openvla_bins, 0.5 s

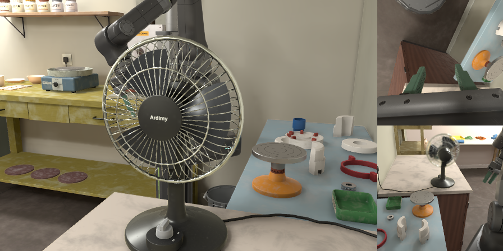R -136 -50 1090, 42 90 13, 90 -43 10, 56. Camera 424, 1 -97 -25

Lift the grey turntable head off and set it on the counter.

201 138 124 125 182 86 130
